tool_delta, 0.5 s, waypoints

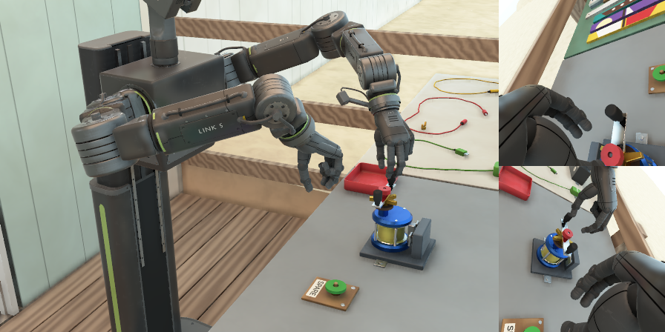R 109 487 1025, 0 100 0, 88 0 47, 23, tips 13 22 104, 20 57 105, 5 58 105, -8 34 55, -18 33 50. L 264 527 1173, 0 100 1, -26 -1 97, 32, tips 13 -17 104, 20 -60 105, 5 -62 105, -8 -33 55, -18 -33 49. Base. Camera 720, -1 40 92, 100 3 0

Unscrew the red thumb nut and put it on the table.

R501501500500500499502t500499500i500501500m500501500r500500500l500500501 L502497509501500502499t500500500i500499500m500500500r500499501l500500501 B500500500
